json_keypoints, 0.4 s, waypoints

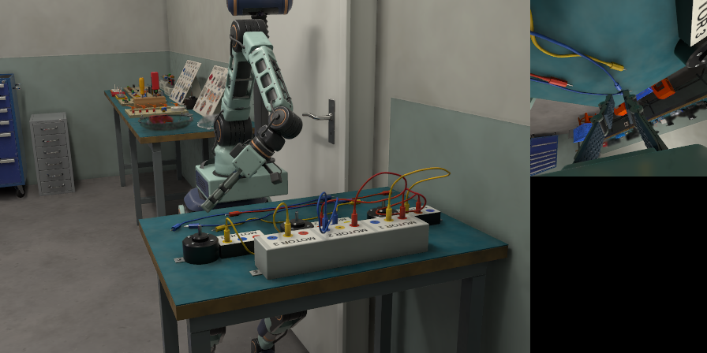R 453 -179 888, -21 -66 -72, 90 -42 11, 22. Base. Camera 1827 -480 1333, -92 30 -26, 32 95 -2
{"arm": {"points": [478.8, -100.1, 975.1, 434.1, -170.2, 886.1, 472.1, -187.9, 890.9]}, "base": [0.0, 0.0, 0.000]}

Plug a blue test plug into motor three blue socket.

{"arm": {"points": [477.3, -116.6, 914.6, 427.5, -201.2, 842.5, 467.6, -214.3, 842.5]}, "base": [0.0, -0.2, 0.000]}
